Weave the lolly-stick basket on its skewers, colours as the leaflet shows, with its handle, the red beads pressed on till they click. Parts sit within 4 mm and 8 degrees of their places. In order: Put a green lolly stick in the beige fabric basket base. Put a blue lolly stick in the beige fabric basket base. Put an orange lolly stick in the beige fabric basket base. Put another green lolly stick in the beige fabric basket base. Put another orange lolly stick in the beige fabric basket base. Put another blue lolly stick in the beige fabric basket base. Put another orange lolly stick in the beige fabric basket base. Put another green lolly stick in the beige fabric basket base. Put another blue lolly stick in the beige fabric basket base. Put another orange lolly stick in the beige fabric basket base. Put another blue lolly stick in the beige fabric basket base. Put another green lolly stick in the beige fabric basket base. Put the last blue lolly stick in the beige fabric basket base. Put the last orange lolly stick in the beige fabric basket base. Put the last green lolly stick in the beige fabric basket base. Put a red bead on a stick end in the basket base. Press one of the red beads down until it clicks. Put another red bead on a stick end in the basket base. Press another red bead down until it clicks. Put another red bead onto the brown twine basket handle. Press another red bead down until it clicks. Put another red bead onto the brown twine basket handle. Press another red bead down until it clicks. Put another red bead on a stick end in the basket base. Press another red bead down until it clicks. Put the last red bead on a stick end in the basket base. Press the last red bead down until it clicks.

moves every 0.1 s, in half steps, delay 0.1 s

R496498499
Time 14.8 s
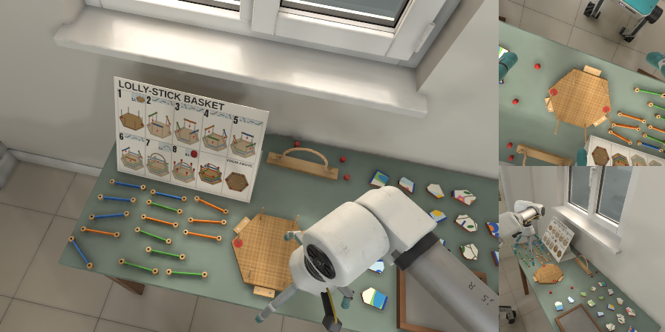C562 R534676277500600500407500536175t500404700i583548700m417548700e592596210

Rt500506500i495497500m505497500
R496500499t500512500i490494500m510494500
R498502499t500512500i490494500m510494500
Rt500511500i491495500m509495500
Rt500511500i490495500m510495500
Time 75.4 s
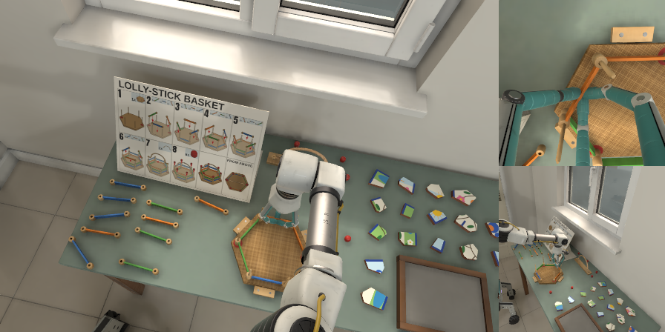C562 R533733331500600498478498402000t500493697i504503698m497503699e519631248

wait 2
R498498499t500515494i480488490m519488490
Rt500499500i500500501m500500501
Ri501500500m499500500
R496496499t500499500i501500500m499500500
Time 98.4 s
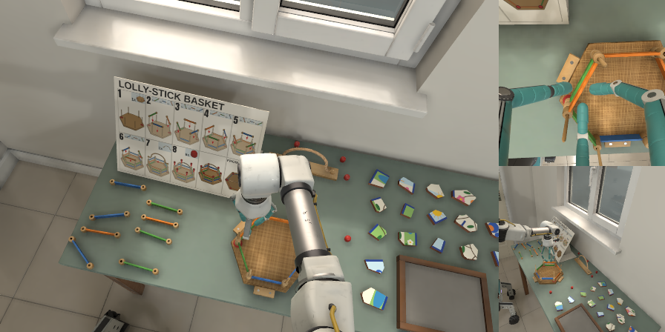C562 R512720324502600499572498430027t500479699i516510699m484510699e528623241

R416448524500530500500t500502500
R397472528500540500500i501500500
R393484529500546500500
R392492525500548500500
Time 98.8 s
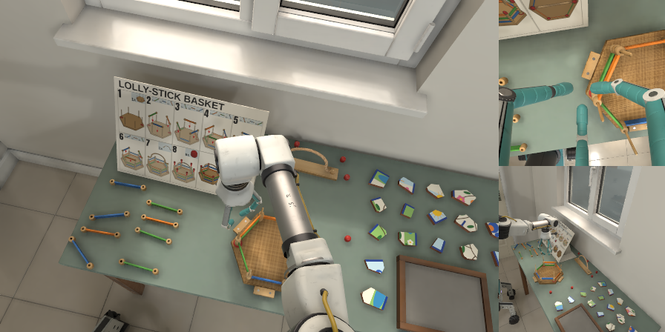C562 R498714329502600499557498418027t500481699i517510699m483510699e525622247

R394496519500548500500
R393498510500548500500
R392498501502548501500
R393498491503550499500
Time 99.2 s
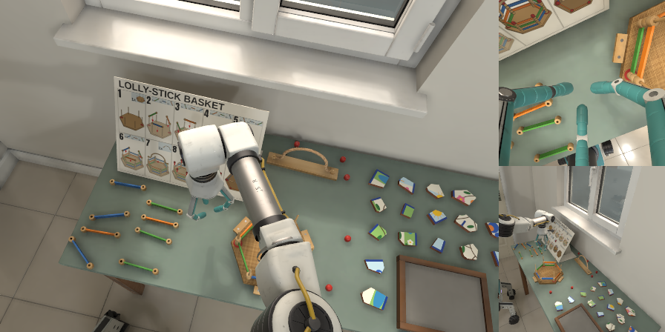C562 R481714331501600499533498406027t500481699i517510699m483510699e519625253

R393498480503550499500
R395498473500550500500
R398500465500548500500
R400510460500548500500
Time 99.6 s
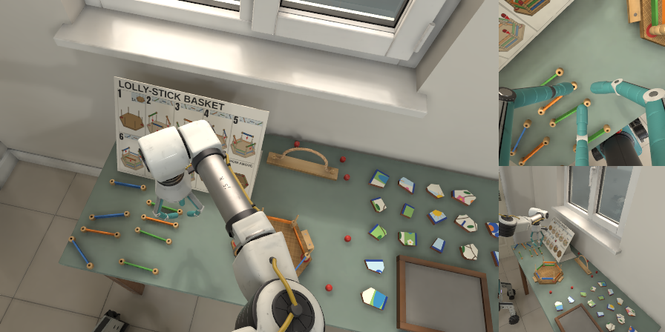C562 R465714328501600499506499400027t500481699i517510699m483510699e514628256

R404522459502548501500
R414544460502550501500
R427562467502548501500
R447578476500540500500
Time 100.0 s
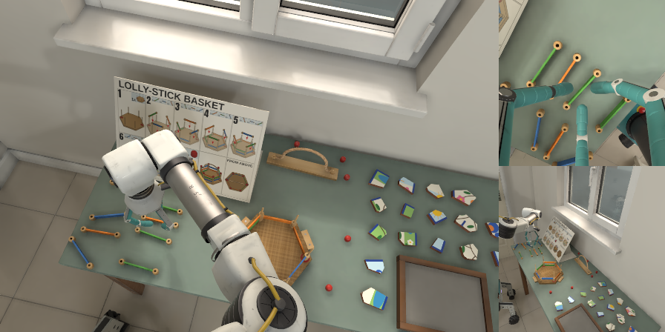C562 R451720322501600500479500402027t500481699i517510699m483510699e510634257

R463582483500528500500
R480572491500516500500
R489556494
R495534496
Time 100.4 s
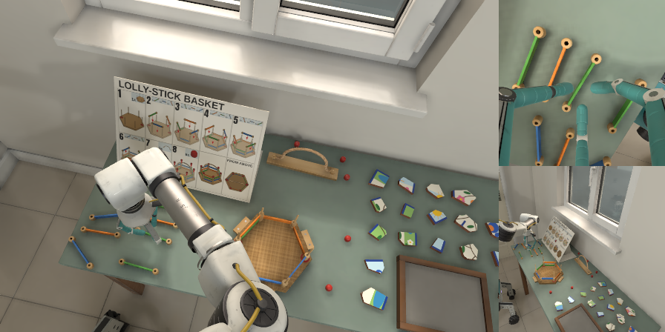C562 R446732320501600499467500406027t500481699i517510699m483510699e505641257

hold
hold
hold
hold
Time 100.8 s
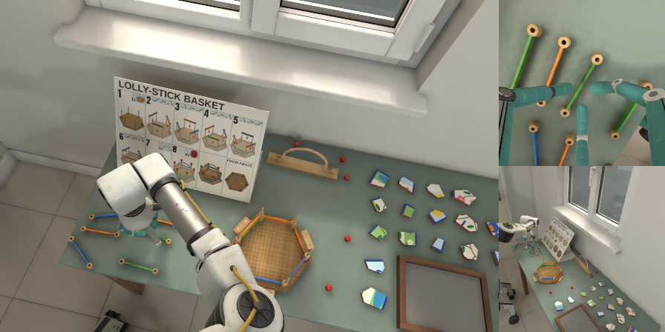C562 R446735319501600500467500406027t500481699i517510699m483510699e505642256

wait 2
R497514501t500504500i496498500m504498500
R497530501501500503500
R497538501t500504500i496498500m503497500
R498532499t500504500i496498500m503497500
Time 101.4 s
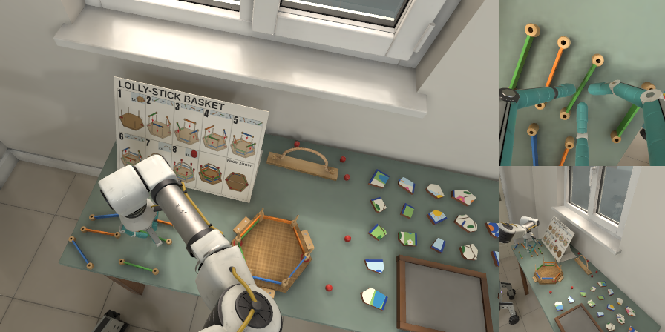C562 R446738320500600500467500406018t500485699i513508699m487508699e504643256

R498520499t500504500i496498500m504498500
Rt500504500i496498500m504498500
R498504499t500504500i496497500m504498500
R498502499t500504500i496497500m504498500
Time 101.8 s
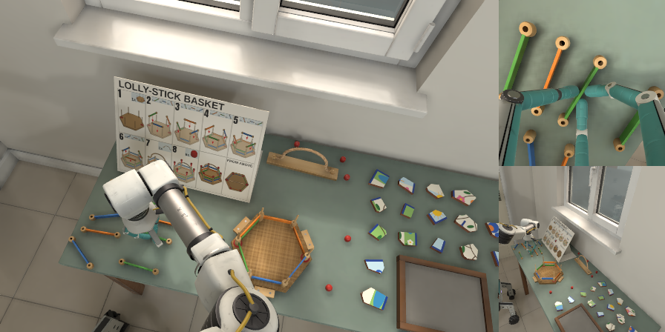C562 R446741320500600500467500406008t500490699i508505699m491505699e503645255

R498502499t500499500i496497500m504498500
R498502499t500499500i501500500m504497500
Rm504497500
R498496499t500506498i493495497m506496497
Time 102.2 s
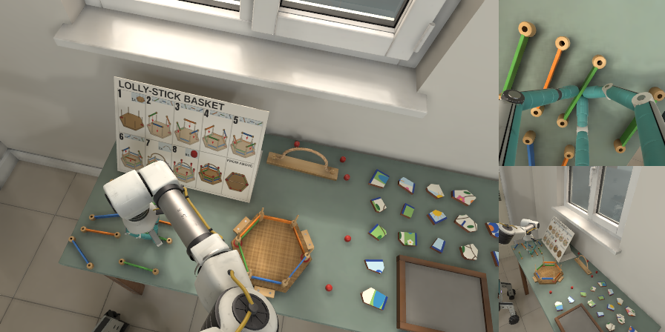C562 R446742320500600500467500406005t500489700i508505700m495504700e503645255

R498480499t500518493i476486489m520488489
R501462498t500529486i464479479m533480479
R508438496500498500500t500532485i461478476m537478476
R520420490t500530486i462478476
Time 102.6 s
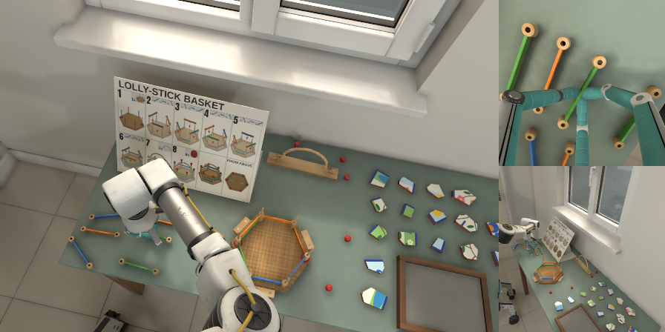C562 R446737320500600500467500406000t500492698i504503699m497503698e505643255

R544406481498496499500m536478477e556450483
R566402474498496499500e570444469
R588412465498494499500e578444451
R603424459498494499500e581446437
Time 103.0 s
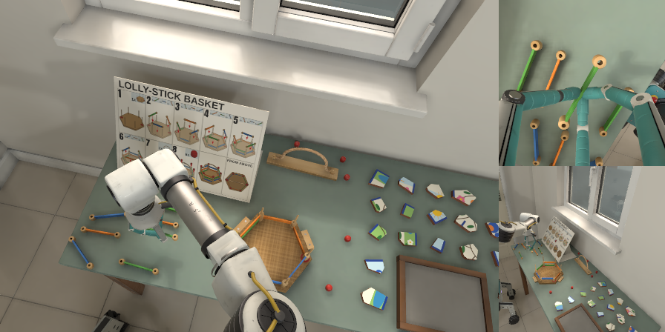C562 R456723316500600500469500405000t500492698i504503699m497503698e515635251

R615440455498494499500
R620452452497494501500
R624462451497492501500
R624468451
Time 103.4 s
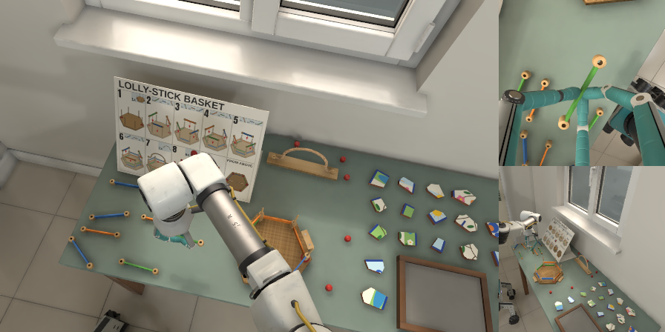C562 R475714309499600499473499404000t500492698i504503699m497503698e527627238

R626476452498492499500
R626480452498494499500
R629486451498494499500
R629490449498494499500
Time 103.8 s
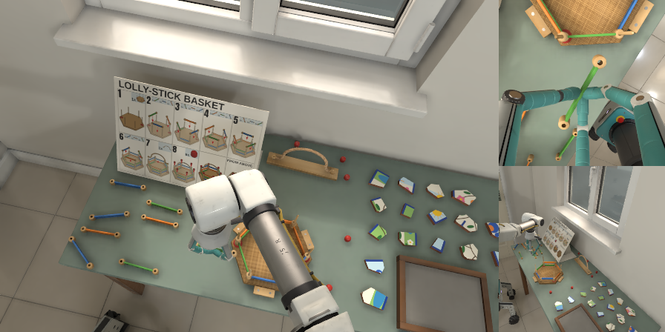C562 R496711301499600499476498403000t500492698i504503699m497503698e535621224

R629492451498494499500
R624494451498494499500
R612498458
R593504462500496500500
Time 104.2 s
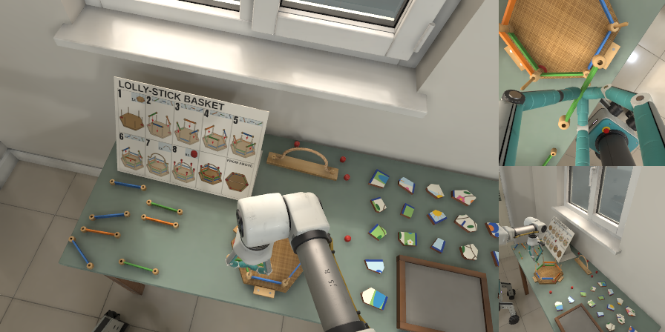C562 R516711294499600498479498402000t500492698i504503699m497503698e540617212

R564512473
R537516483
R517512493501500498500
R506506496
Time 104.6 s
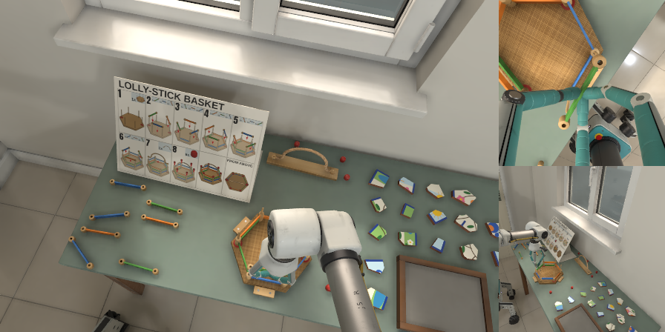C562 R525713290499600498480498402000t500492698i504503699m497503698e540616207

hold
hold
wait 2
R496500499500502500500
R494502498500506500500
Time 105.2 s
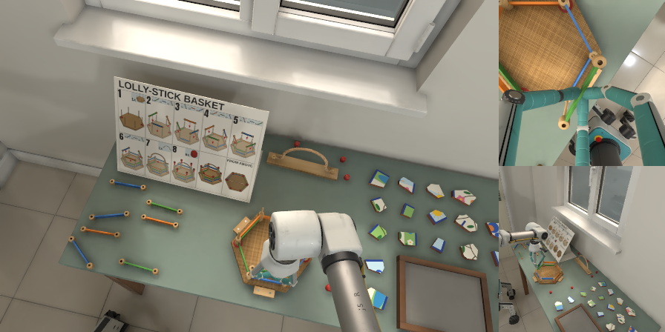C562 R526713290500600498480498402000t500492698i504503699m497503698e540616207

R492506499
R494508500
R494508498500502500500
R496508499
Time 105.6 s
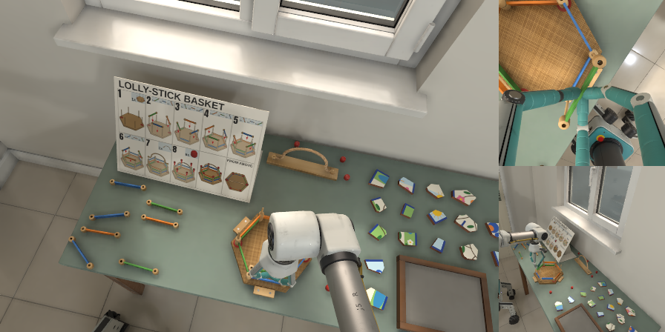C562 R525715290499600498478498403000t500492698i504503699m497503698e540617207

R496508499
R498510499
R498508499
hold
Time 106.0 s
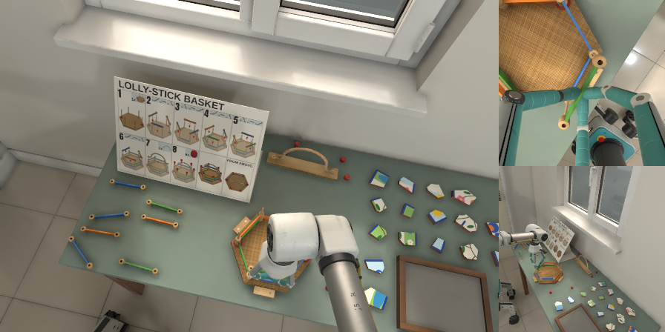C562 R525717290499600498477498403000t500492698i504503699m497503698e540617208

hold
hold
R496512499
R496530499
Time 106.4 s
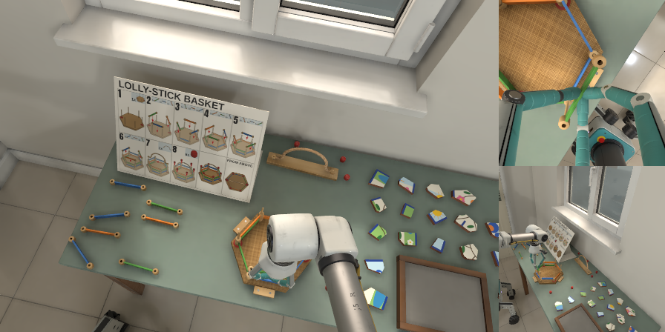C562 R525718290499600498477498403000t500492698i504503699m497503698e540618208

R496550499
R498560499
R498554499
R498542499e495512509
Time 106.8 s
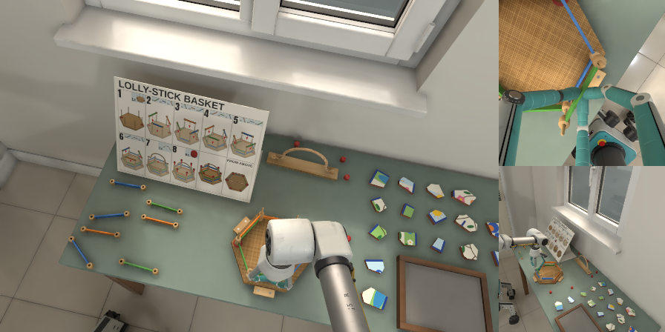C562 R525726290499600497477497403000t500492698i504503699m497503698e538621210

hold
R496510499
hold
hold
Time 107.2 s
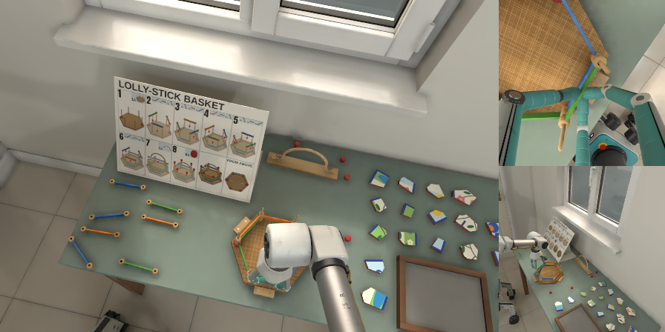C562 R525730290499600498477498403000t500492698i504503699m497503698e538622211

hold
Rt500515494i480488490m519488490
R498500499t500500501i500500501m500500501
Rt500499500i501500500m499500500
R498498499t500499500i501500500m499500500
R498496499t500499499i501500499m499500499
R496492499t500498499i501500499m498500499
